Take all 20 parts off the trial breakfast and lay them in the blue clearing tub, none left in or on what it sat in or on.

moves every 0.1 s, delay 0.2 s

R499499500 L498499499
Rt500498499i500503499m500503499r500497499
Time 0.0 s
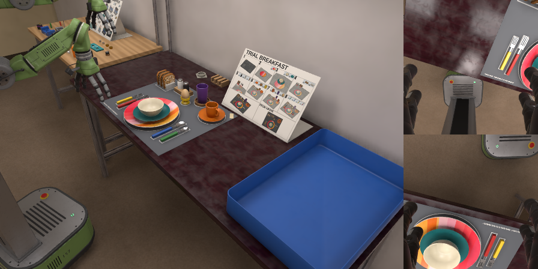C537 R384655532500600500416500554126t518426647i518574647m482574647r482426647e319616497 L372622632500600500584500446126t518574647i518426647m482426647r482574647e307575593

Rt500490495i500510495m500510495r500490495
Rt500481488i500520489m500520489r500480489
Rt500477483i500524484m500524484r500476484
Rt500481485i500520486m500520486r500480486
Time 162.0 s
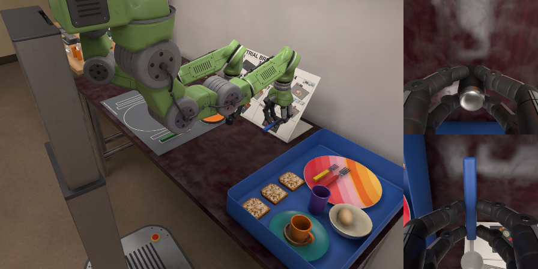C537 R573668496500600500433500574009t518488647i518513646m482513646r482488646e514611445 L528665503500600500578500563005t519511645i518490645m482490645r482511645e454624495

B518439492
B518441492
B517444492
B515448493
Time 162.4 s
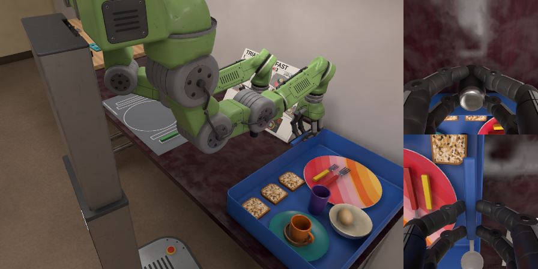C537 R595668474500600500434500575009t518488647i518513646m482513646r482488646e535611425 L550665482500600500579500561005t519511645i518490645m482490645r482511645e476624476

B514453494
B512459494
B510466495
B507474496
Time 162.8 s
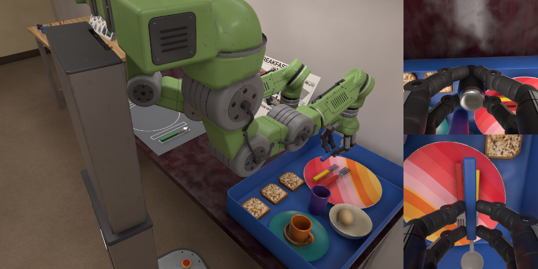C537 R615668454500600500436500577009t518488647i518513646m482513646r482488646e553611407 L570665463499600500581500559005t519511645i518490645m482490645r482511645e496624459

B505483498
B502492499
hold
hold
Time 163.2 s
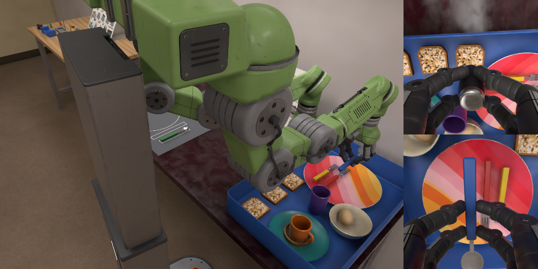C537 R624668443500600500437500578009t518488647i518513646m482513646r482488646e562611397 L580665453499600500581500558005t519511645i518490645m482490645r482511645e505624450

hold
hold
hold
R501510497 L501508497
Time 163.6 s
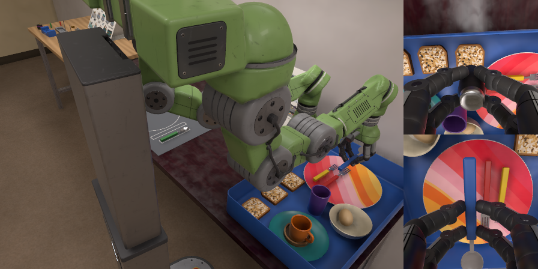C537 R624668444500600500437500578009t518488647i518513646m482513646r482488646e562611397 L579665454500600500581500558005t519511645i518490645m482490645r482511645e505624450

R500522497 L500517496
R500535497 L500528497
R500544499 L500536498
R499548500 L499540499
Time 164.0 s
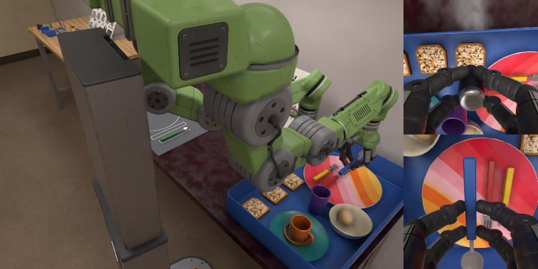C537 R625673443500600500437500578009t518488647i518513646m482513646r482488646e562613397 L580669452499600500581501558005t519511645i518490645m482490645r482511645e505626450

R498546499 L499538500
R499535499 L499529500
R499522500 L499518499
R498510500 L498508499
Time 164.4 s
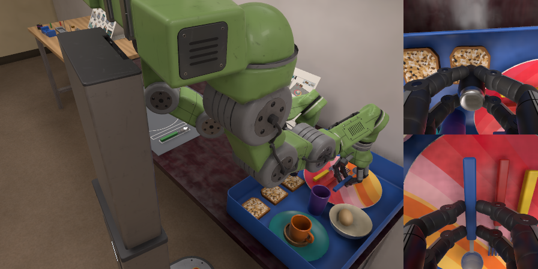C537 R625694443499600500437500578009t518488647i518513646m482513646r482488646e563619397 L580686452499600500581501558005t519511645i518490645m482490645r482511645e504633449

L498502500
hold
hold
R499499500
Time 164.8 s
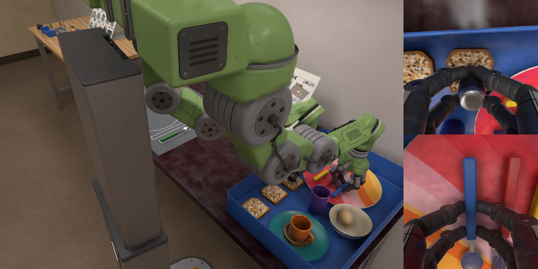C537 R625699443500600500437500578008t518488646i518513646m482513646r482488646e564620398 L580691452500600500581500558005t519511645i518490645m482490645r482511645e503635449

hold
hold
hold
hold
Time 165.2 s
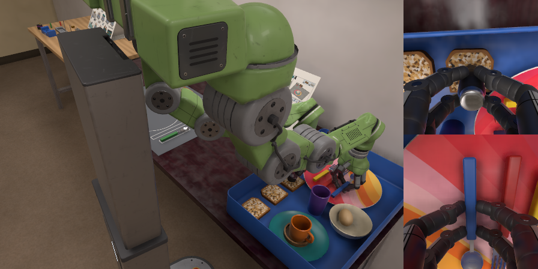C537 R625699443500600500437500578008t518488646i518513646m482513646r482488646e564620398 L580691452500600500581500558005t519511645i518490645m482490645r482511645e503635449

Rt500507497i500490496m500489495r500511495 Lt499493497i500510496
R499500499t500502499i500497499m500497499r500503499 Lt499499499i500504498m500504498r500495498
Rt500499500i500501500m500501500r500499500 Lt499507501i500493501m500493501r500506501
Rt500498500i500501500m500501500r500499500 Lt499512502i500488502m500487502r500511502
Rt500498500i500502500m500502500r500498500 Lt499512501i500487502m500487501r500512501
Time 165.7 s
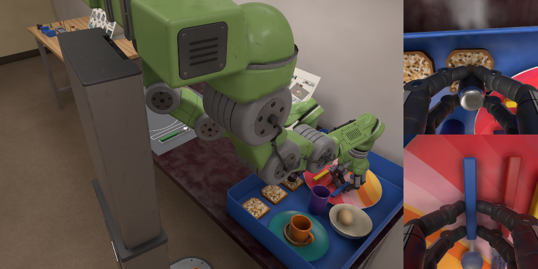C537 R625699443500600500437500578010t518488647i518514646m482514647r482487646e564620398 L580691452500600500581500558006t519512645i518489645m482490645r482511645e503635449

Rt500497500i500502500m500502500r500498500 Li500490502m500490501r500509501
Rt500497500i500503500m500503500r500496500 Lt500502500i500496500m500496500r500504500
Rr500497500 Li500499500m500499500r500501500
Rt500498500i500501500 Li500501500
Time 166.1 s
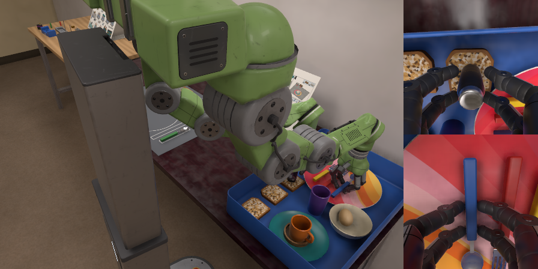C537 R625699443500600500437500578015t518485647i518516646m482516647r482485647e564620398 L580691452500600500581500558031t518524646i518477647m482477646r482523646e503635449

Lm500501500
R498496500r500499500 L499496500
R498488499 L499487500
R498476499 L498475500
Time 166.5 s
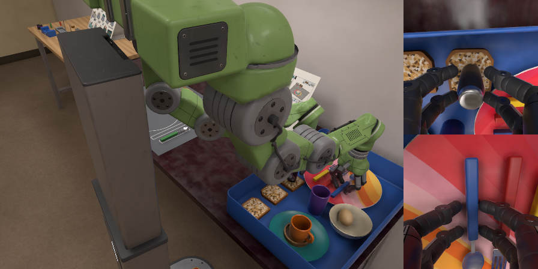C537 R625699443500600500437500578019t518482647i518518646m482518647r482483647e564620398 L580691452500600500581500558030t518523647i518477647m482477646r482523646e503635449

R498462500 L498462500
R497452499 L498456505
R494447499 L497460520500501500500
R485452498500501501500 L496469535500502500500
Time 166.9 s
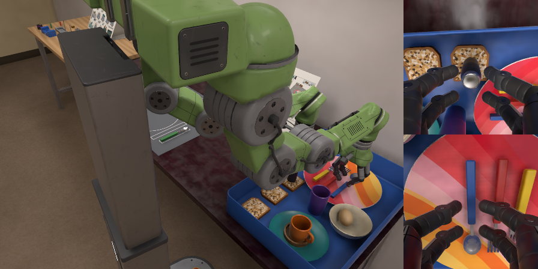C537 R625687443501600500437500578019t518482647i518518646m482518647r482482647e562619396 L580678452500600500581500558030t518523647i518477647m482477646r482523646e504632449

R469467495500503501500 L494484546500502501500
R454482491499505501500 L493495552500502501500
R447493490499505502500 L492499554501503500500
R445498489499505502500 L492499554501503500500
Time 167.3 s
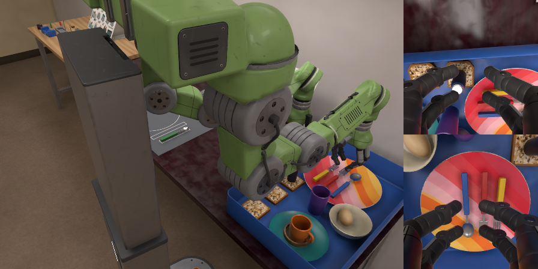C537 R615669441501600501439500580020t518482647i518518646m482518647r482482647e556615393 L578668469500600499583500556030t518523647i518477647m482477646r482523646e505626454

R444501489499505501500 L493499553501503500500
R445501489499505501500 L494499552
R445501489500505502500 L493499552501502500500
R445501489500505502500e470507476 L493499552501503500500e504495512
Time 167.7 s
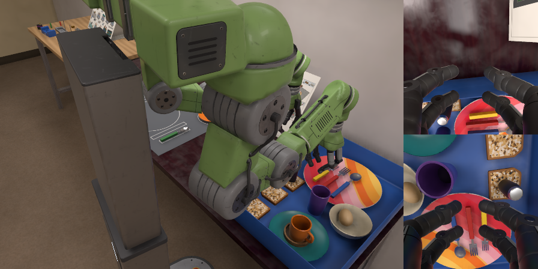C537 R591668436501600500446500584020t518482647i518518646m482518647r482482647e539618383 L576668493500600500585500552030t518523647i518477647m482477646r482523646e506624463

R445501489499505502500e472507475 L494499550501503499500e506491524
R445501489499505502500 L495499544
R448500490499505501500 L496499532501501500500
R454501490500505501500 L497500519501501500500
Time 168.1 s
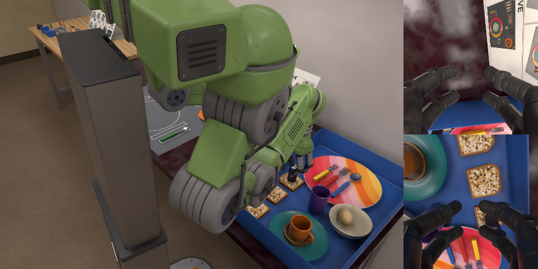C537 R568668432501600501452500588020t518482647i518518646m482518647r482482647e524621372 L573668515500600499587500549030t518523647i518477647m482477646r482523646e509620473

R465501492 L498499508
R477501495500502502500 L499499501
R490500497
R497500499
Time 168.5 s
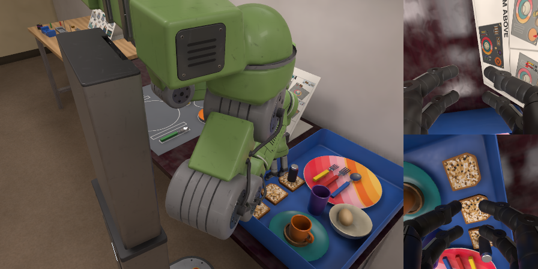C537 R550668428501600501457500590020t518482647i518518646m482518647r482482647e516619360 L572668523500600500588500548030t518523647i518477647m482477646r482523646e510618479

hold
hold
hold
hold
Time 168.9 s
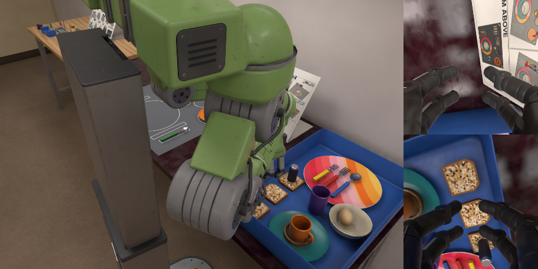C537 R549669428500600500458499591020t518482647i518518646m482518647r482482647e515618359 L572668523500600500588500548030t518523647i518477647m482477646r482523646e510618478

L499498498
hold
L500499499
hold
hold
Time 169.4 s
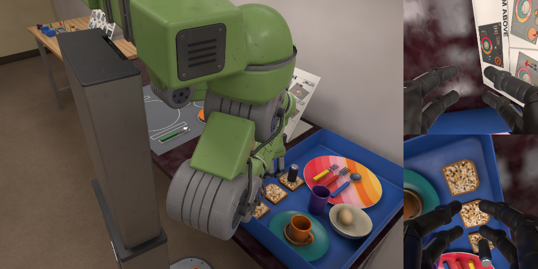C537 R549669428500600500458499591020t518482647i518518646m482518647r482482647e515618359 L572668523500600500588500548030t518523647i518477647m482477646r482523646e510618478

L499499499
B500503501
B499509503
B497517506
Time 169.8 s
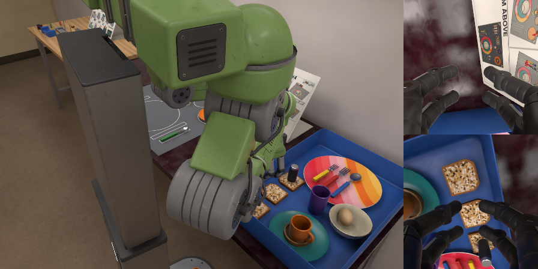C537 R549669428499600500458499591020t518482647i518518646m482518647r482482647e515618359 L572668523500600500588500548030t518523647i518477647m482477646r482523646e510618478

B496525509
B495532512
B494539514
B493545516
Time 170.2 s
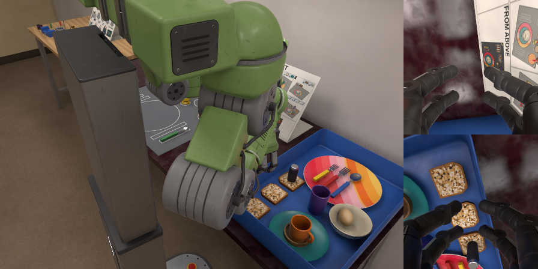C537 R543669436499600501456499590020t518482647i518518646m482518647r482482647e512618365 L564667531500600501587500550030t518523647i518477647m482477646r482523646e504618484

B493550518
B492554519
B491558520
B490560522
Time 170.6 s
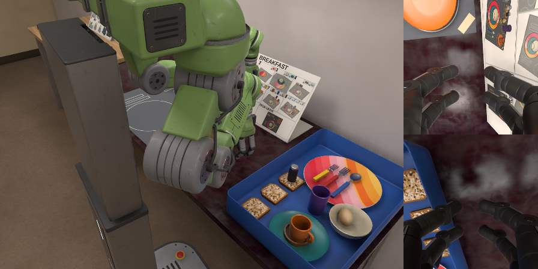C537 R528669456499600501451499587020t518482647i518518646m482518647r482482647e501618383 L544668552500600500584500555030t518523647i518477647m482477646r482523646e488618501

B490562523
B490562522
B490561521
B491559521
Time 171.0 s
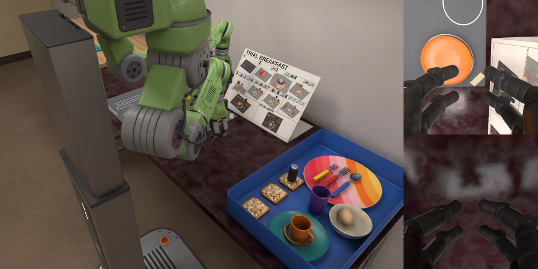C537 R506669481499600500446499584020t518482647i518518646m482518647r482482647e485618405 L516668577500600500580500560030t518523647i518477647m482477646r482523646e463618522

B491556521
B492552519
R501499497500500500500 B493547517
B494542515
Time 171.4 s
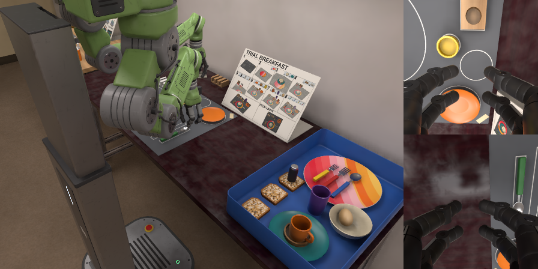C537 R483669503500600500440500580020t518482647i518518646m482518647r482482647e467618426 L487668600500600500576500565030t518523647i518477647m482477646r482523646e438618542

R501500498 B495535513
B496528510
B497521507
B498513504
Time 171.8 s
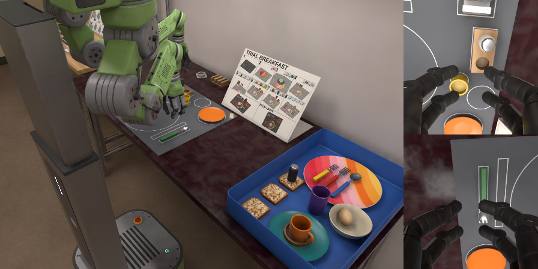C537 R468668517500600500437500578020t518482647i518518646m482518647r482482647e454618441 L467668614500600500573500568030t518523647i518477647m482477646r482523646e420618555

hold
hold
hold
hold
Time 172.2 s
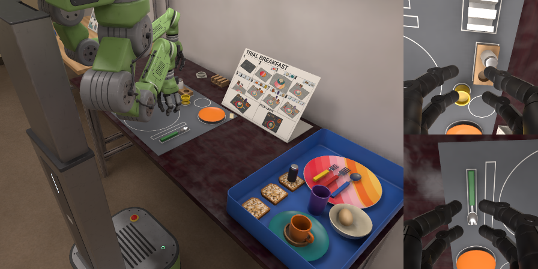C537 R464668520500600500436500577020t518482647i518518646m482518647r482482647e449618445 L462668618500600500572500569030t518523647i518477647m482477646r482523646e414618559

hold
hold
R497507502t500497500i500503500m500503500r500498500 L503504508t500503500i500497500m500497500r500503500
R497517503 L508512515
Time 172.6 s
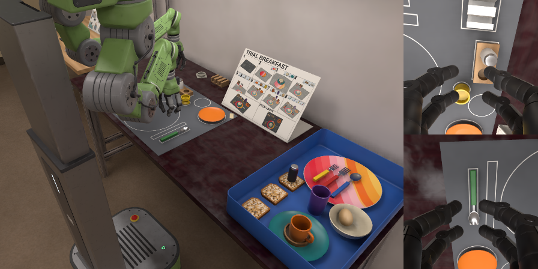C537 R464669520499600500436500577020t518482647i518518646m482518647r482482647e449618445 L462668617500600500572500569030t518523647i518477647m482477646r482523646e414618559

R498527503t500498500m500502500r500498500 L511524518
R499536503500500499500 L511536518r500501500
R499541502 L507542511
R499543499e500525499 L502541503e501505502
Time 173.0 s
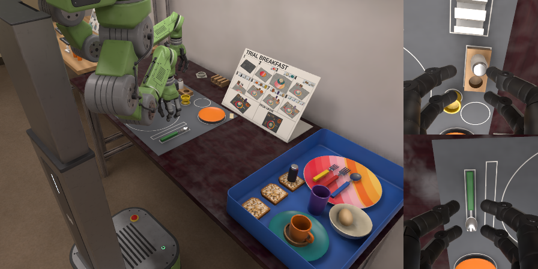C537 R463678521500600499436500577025t518479647i518520647m482520647r482480647e450621446 L466676624499600499572501569036t518526647i518474647m482475646r482526646e417617563

R498539498 L499531499
R498533498 L498520498
R500524498 L499509499
R500516498
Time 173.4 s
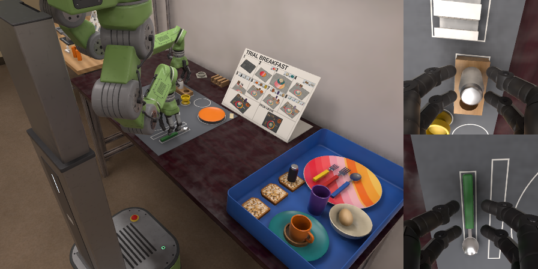C537 R463696522500600499436501577025t518479647i518521647m482520647r482480647e450630446 L467692626499600500572501569036t518526647i518474647m482474646r482526647e419619566

R500507499
L500500499
hold
Rm500501500
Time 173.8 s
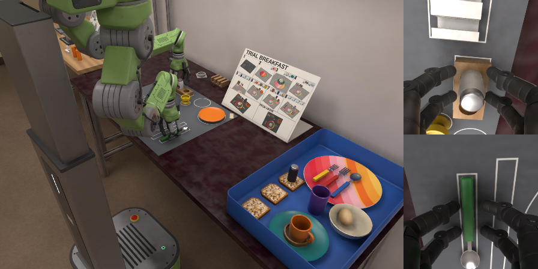C537 R463701522500600500436500577025t518479647i518520646m482520646r482480647e450633446 L467693626500600500572500569036t518526647i518474647m482474646r482526647e419619566

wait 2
Rr500499500 L500499500
Rm500501501
hold
Rm500502501
Ri500501501
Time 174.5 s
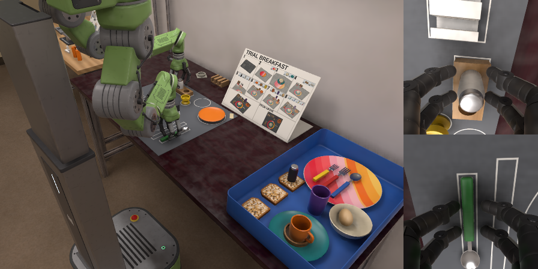C537 R463701522500600500436500577025t518480647i518520646m482520647r482479646e450633446 L467694626500600500572500569036t518526647i518474647m482474646r482526647e419619567

hold
Rt500505500i500496500m500496500r500505500 Lt500495500i500506500m500505500r500495500
Ri500495500m500495500 Lt500489500i500512500m500511500r500489500
Rt500505500m500495500 Lt500488500i500513500m500512500r500488500
Rt500505500i500495500m500495500r500505500 Lt500494500i500502499m500505500r500494500
Rt500505500i500495500m500495500r500505500 Lt500496499i500507498m500506498r500494498
Rt500505500i500495500m500495500r500505500 Lt500494497i500511495m500511495r500489495
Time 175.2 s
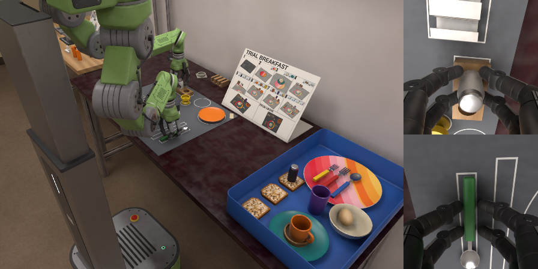C537 R463701522500600500436500577016t518484647i518516646m482516647r482484646e450633446 L467694626500600500572500569015t518516647i518485647m482484647r482517647e419619567

Rt500501500i500499500m500498500r500501500 Lt500491495i500517493m500516493r500484493
Rt500505498i500494497m500494497r500506497 Lt500494497i500510496m500511496r500489496
Rt500509496i500487495m500488495r500513495 Lt500497499i500505498m500506498r500493497
Rt500512494i500483492m500483492r500517492
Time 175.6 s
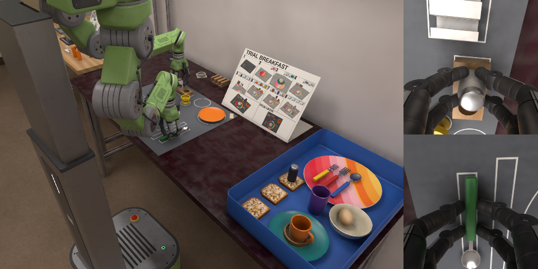C537 R463701522500600500436500577011t518487647i518514647m482514647r482486647e450633446 L467694626500600500572500569005t518512644i518491644m482488644r482513645e419619567

R499496499i500484493 L500493499r500492497
R499486499t500511495 L500484499
R499471499 L499472499e499497499
R499459499 L499460499i500506498e499495500
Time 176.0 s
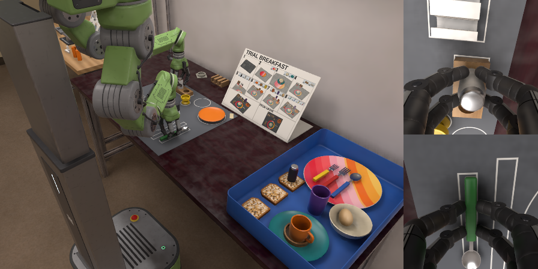C537 R463700522500600500436501577009t518488646i518513646m482513646r482488646e450633446 L467692626500600500572500569006t518512645i518490644m482488645r482513645e419619566

R500451499e500490502 L499453496t500495498i500507497m500508497r500490496e500489499
R502447499 L499451490t500494497i500509496m500510496r500488495
R513453501 L499461477i500510496m500511496r500487495
R529465503 L501476461
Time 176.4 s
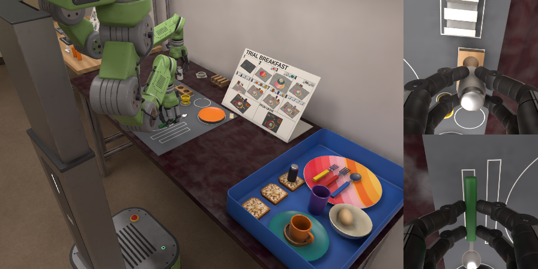C537 R463681522501600501436500577009t518488646i518513646m482512646r482488646e450628445 L467674625500600501572499569005t519512645i518490644m482488645r482513645e418617565

R543479505499499501500 L501490450
R550491506 L500497446
R553497506 L500500446
R553499506500499499500 L500500446
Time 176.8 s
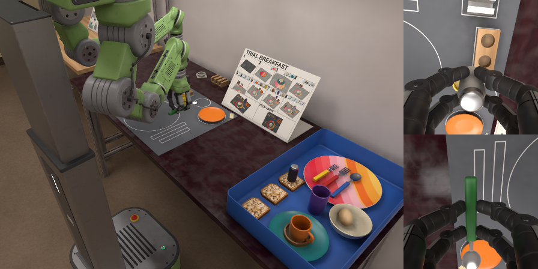C537 R477668524499600500435500576009t518488646i518513646m482512646r482488646e451622452 L467665608501600501572499569004t519511644i518491644m482489645r482513645e415618555

R553499506 L500500446
R553500506 L500501446
R553499506501499498500 L500501446
R553499506 L500500446
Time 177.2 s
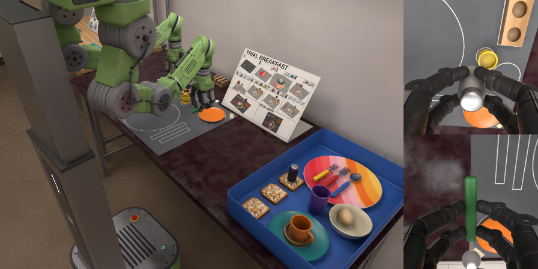C537 R501668527499600499435500576009t518488646i518513646m482512646r482488646e459622463 L468665585501600501572499569004t519511644i518491644m482489645r482513645e409623541

R553499506500499499500 L499500445
R553499507 L499501445
R551499507 L500501446t499495498
R549499506501499498500 L500500447
